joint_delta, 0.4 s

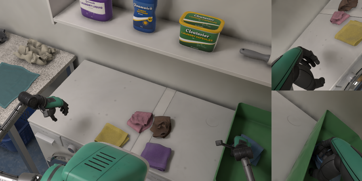R joints 90 93 -77 107 69 -48 35, 550 -466 890, 15 2 -99, 97 -20 14, 38, tips 15 20 124, 21 74 125, 4 73 125, -13 71 122, -29 72 110. L joints 98 98 -63 115 107 -73 -11, 450 376 1006, 1 0 -100, -87 50 -1, 38, tips 15 -20 125, 21 -73 125, 4 -73 125, -13 -73 122, -27 -75 110. Torso joints 160. Base. Camera -271 -184 2066, 67 17 -72, 25 -97 0

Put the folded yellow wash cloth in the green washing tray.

R519521534510549442466502t500499500i500500500m500502500r500503499l501504500 L500500500500500500500499t500501500i500500500m500500500r500500500l500500500 B500500500
